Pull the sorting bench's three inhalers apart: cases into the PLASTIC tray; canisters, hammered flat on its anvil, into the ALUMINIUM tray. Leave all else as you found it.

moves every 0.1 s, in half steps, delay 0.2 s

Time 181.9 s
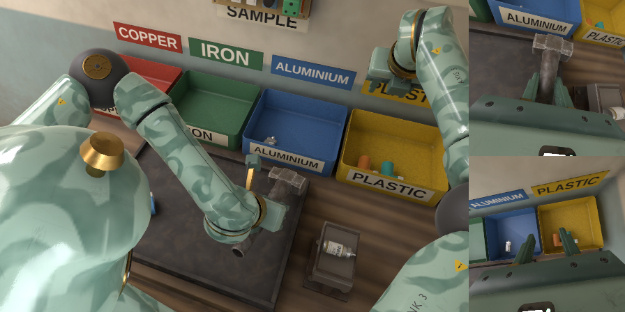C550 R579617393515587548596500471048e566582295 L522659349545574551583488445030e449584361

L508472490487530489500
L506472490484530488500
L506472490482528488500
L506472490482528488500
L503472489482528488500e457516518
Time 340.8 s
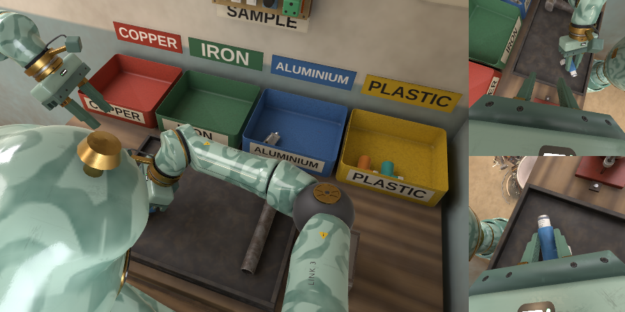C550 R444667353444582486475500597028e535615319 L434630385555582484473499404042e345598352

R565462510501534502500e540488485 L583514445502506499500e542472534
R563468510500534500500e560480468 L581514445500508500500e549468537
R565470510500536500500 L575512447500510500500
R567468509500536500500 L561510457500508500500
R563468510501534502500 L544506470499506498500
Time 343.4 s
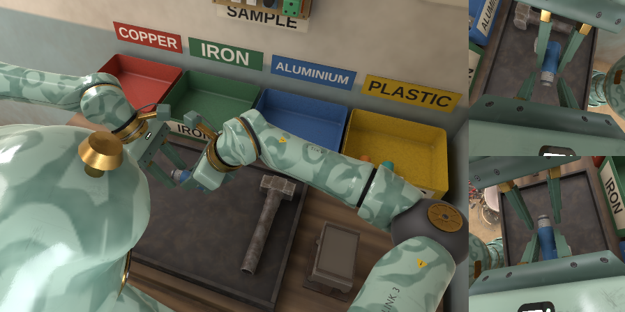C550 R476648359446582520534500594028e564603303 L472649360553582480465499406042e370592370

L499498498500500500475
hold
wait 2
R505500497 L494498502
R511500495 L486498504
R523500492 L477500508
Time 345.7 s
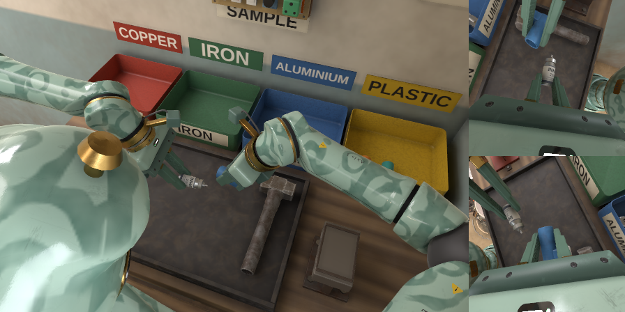C550 R497649362452583528556504583028e573602293 L478648355551585489474503403021e379588373

R575498526493536498500 L585500444488494493500
R575498524495536497500 L587502448485498491500
R577496523495536497500 L590502451490500492500
R576496521495534497500 L590502457494502493500
R577496519495536497500 L593500461499504496500
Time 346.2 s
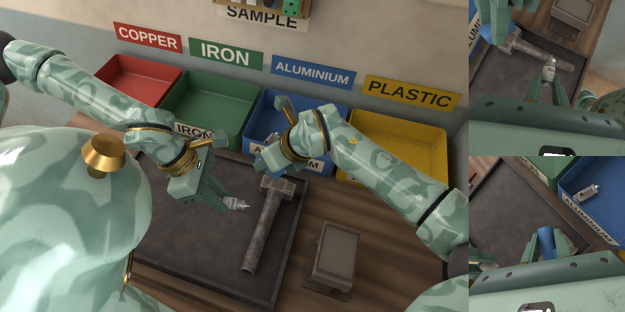C550 R518649370466586538581507559028e576600288 L499648341554583487482497402021e404585376

R579498518495536497500 L594500465504506499500
R583496517495536495500 L595500467506510498500e597498468
R583496515495536495500 L593500467506514498500
R584498513495536497500 L593500467504518499500
R587502510495536497500 L591502468502518499500
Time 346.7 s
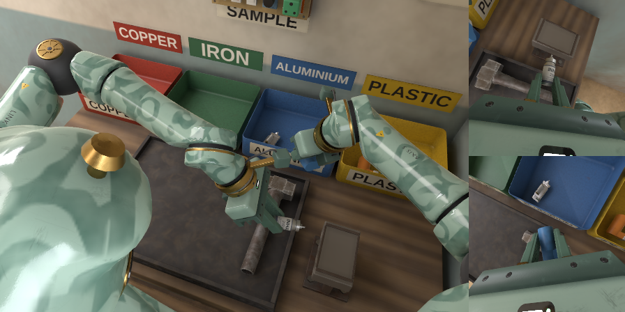C550 R539648376481589542596507528028e578598286 L525649330555582484477497403021e431587372

R593500508495534495500 L572500475501514498500
R595500506495536495500 L547500481501510498500
R594500502497536497500 L523498492
R595500499499536496500
R598500497500536494500
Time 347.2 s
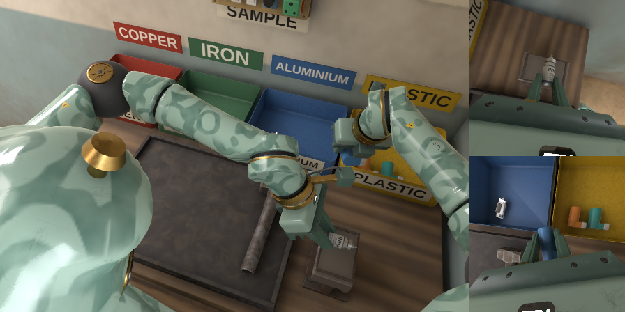C550 R564648380498591541600505494028e578597285 L545649322552583479463500407021e450591362

R597498493500536494500
R596496487501536496500
R591494486501536498500
R590494486501536496500
R588494487501534496500
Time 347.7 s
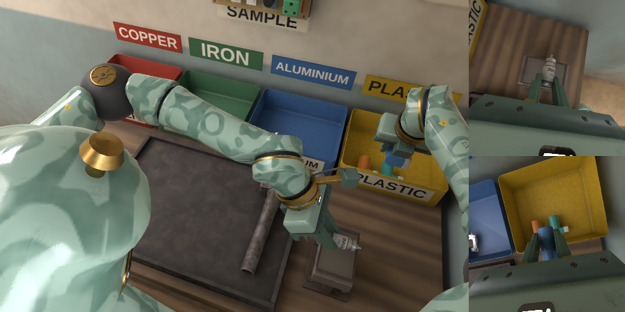C550 R591649379515591538592502460028e578597285 L546649322553582479463500407021e451592362

R568494490501528498500
R546496494501520498500
R522498498499510498500
hold
hold
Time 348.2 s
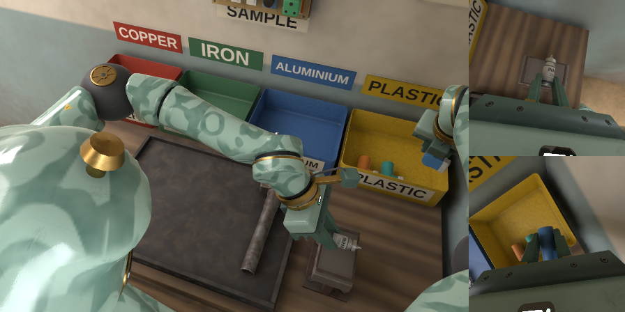C550 R611648377526591533577501436028e575598289 L546649322553582479463500407021e451592362

R498498499
R498500499
R496512501 L500504500
R495528503 L502510499
R494548508 L504518501
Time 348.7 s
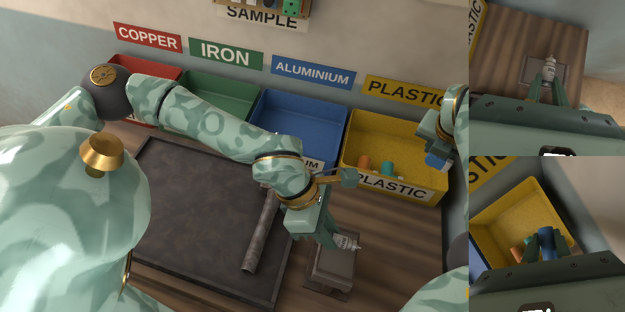C550 R612648377527591532576500435028e575598290 L546649322553582479463500407021e451592362

R492562508502502499500 L504524501
R493564506 L502524499
R497558503 L499520498
R496548501 L499512498499500498500
R498542501499500498500 L500506500
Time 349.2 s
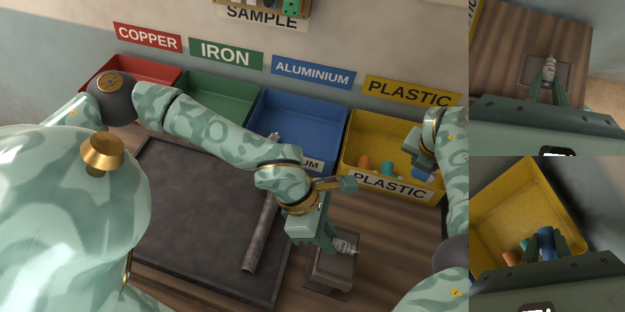C550 R611663379527591532576500435028e574605291 L547655322553582479463500407021e452595362

R498530501
R498520501500500500513 L498500501500500500511
R499508498
hold
hold
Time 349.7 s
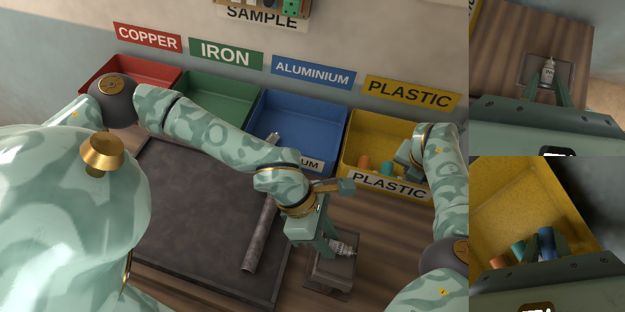C550 R610672379528591532576500434028e573611293 L547656322553582478463500407032e452596362

L499498498
hold
hold
hold
hold
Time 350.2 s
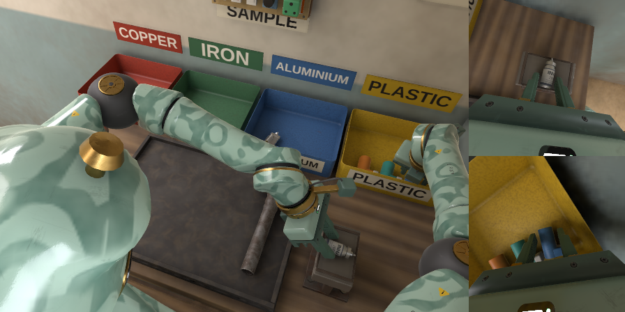C550 R610673379528591532576500434041e573611293 L547656322553582478463500407032e452596362

hold
R500478500 L498486499500498500500
R498454501 L496472501500494500500
R492426502500498500500 L491468506501484498500
R485408506502494499500 L485474512501474496503
R469406515502490499500 L480486518501468496500
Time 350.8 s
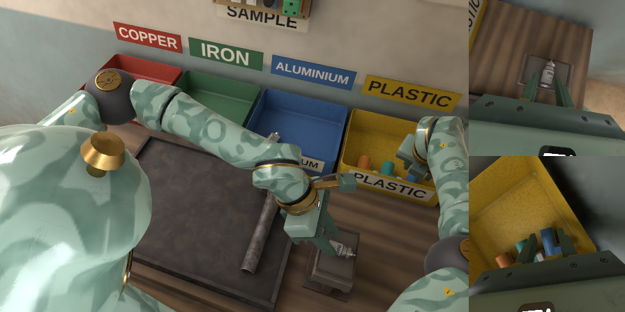C550 R610666379528591532576500435041e573608292 L547652323554582481466500406032e452594362

R454410523502484499504 L478498520501464498500
R441416528504478499500e494452502 L478506518503464497500
R437422529504478499500 L480506518503464497500
R435422530504478499500 L480508518501464498500
R435422530504476499504 L479508516501466496503
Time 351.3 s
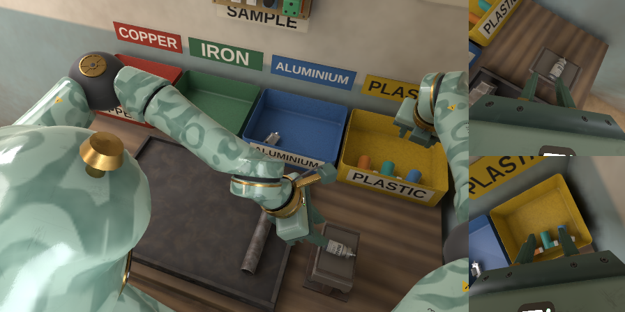C550 R599642384524589538584501446045e573595291 L542651328560580500497503400035e448587363

R435420528503476497500 L477508516503466495500
R437424527505478497500 L477506516503464495500e506484490
R450438522505482497500 L477508516502464493500
R464456514503488497500 L479508514502464493500
R483480507502494499500 L477510514501466496500
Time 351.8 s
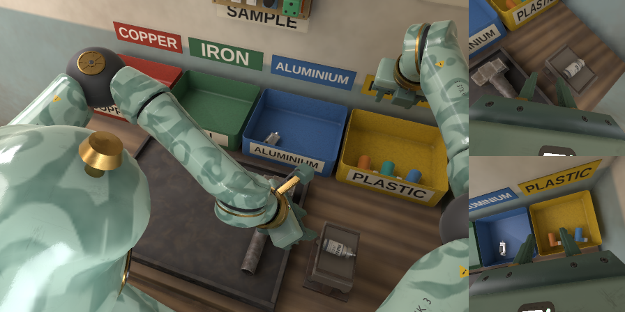C550 R582621392517587546594500466049e569585294 L536653333560577522530504405038e448584362

L477508516503466495504
L477510516503464495500
L476510517503464495500
L474508517503466495500
L474508517505466495500
